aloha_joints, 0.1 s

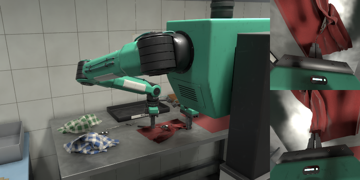R joints 69 45 -111 121 56 -69 1, 386 -183 13, 0 0 -100, 100 -9 0, 4. L joints 75 17 -110 101 71 -69 -27, 466 4 33, 0 -1 -100, -89 45 0, 1. Torso joints 781. Base. Camera -508 642 567, 85 -46 -27, -48 -87 -3
[1.316, 0.300, -1.920, 1.759, 1.231, -1.208, -0.476, 0.01, 1.198, 0.790, -1.946, 2.118, 0.975, -1.200, 0.018, 0.03, 0.781, 0.000, 0.000, 0.000]

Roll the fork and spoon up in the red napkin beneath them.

[1.319, 0.303, -1.927, 1.779, 1.226, -1.206, -0.501, 0.00, 1.194, 0.790, -1.949, 2.112, 0.977, -1.198, 0.017, 0.06, 0.781, 0.000, 0.000, 0.000]
